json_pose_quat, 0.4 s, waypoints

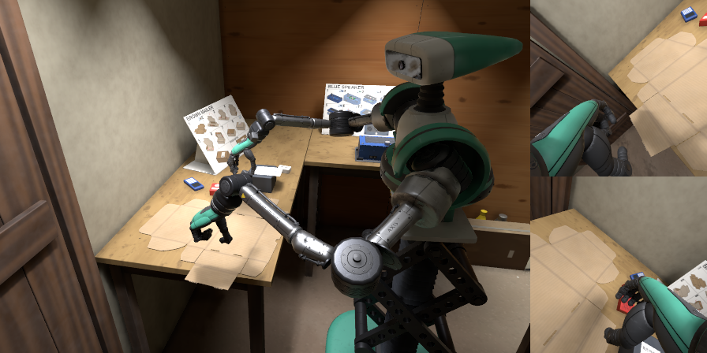R 593 -190 961, -10 1 -100, 99 -3 -10, 55, tips 15 12 124, 21 82 126, 4 82 125, -12 83 122, -27 85 109. L 568 241 959, -9 1 -100, -99 13 9, 27, tips 16 -17 107, 17 -75 107, 6 -44 74, -10 -40 66, -22 -39 60. Base. Camera 262 979 1572, 18 -87 -46, -98 -20 -1
{"right": {"position": [0.593, -0.190, 0.961], "rotation": [0.035, -0.718, -0.694, 0.033], "gripper": 0.055, "thumb": [0.015, 0.012, 0.124], "index": [0.021, 0.082, 0.126], "middle": [0.004, 0.082, 0.125], "ring": [-0.012, 0.083, 0.122], "little": [-0.027, 0.085, 0.109]}, "left": {"position": [0.568, 0.241, 0.959], "rotation": [0.027, 0.657, -0.753, -0.034], "gripper": 0.027, "thumb": [0.016, -0.017, 0.107], "index": [0.017, -0.075, 0.107], "middle": [0.006, -0.044, 0.074], "ring": [-0.010, -0.040, 0.066], "little": [-0.022, -0.039, 0.060]}, "base": [0.000, 0.000, 0.000]}

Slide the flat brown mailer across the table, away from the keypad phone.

{"right": {"position": [0.594, -0.224, 0.881], "rotation": [0.045, -0.724, -0.687, 0.045], "ring": [-0.012, 0.082, 0.122], "little": [-0.027, 0.084, 0.109]}, "left": {"position": [0.626, 0.224, 0.877], "rotation": [0.030, 0.643, -0.764, -0.042], "thumb": [0.017, -0.018, 0.106], "index": [0.017, -0.075, 0.108], "little": [-0.021, -0.039, 0.060]}}
